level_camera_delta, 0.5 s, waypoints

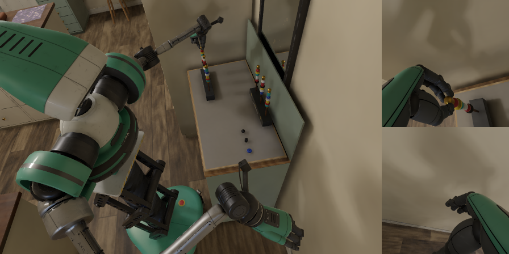R 118 708 183, 0 100 0, 97 0 -23, 96, tips 15 -12 123, 21 106 124, 4 106 125, -13 107 122, -28 104 102. L -57 826 1225, 0 100 -1, 43 -1 -90, 8, tips 15 -36 124, 25 -59 126, 5 -58 125, -10 -40 61, -21 -39 55. Base. Camera 1865, -11 78 61, 99 14 0

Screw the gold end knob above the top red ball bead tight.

R500500500500500500500 L497500500500625499492t502484494i498511496m500508496r500499497l500499497 B500500500
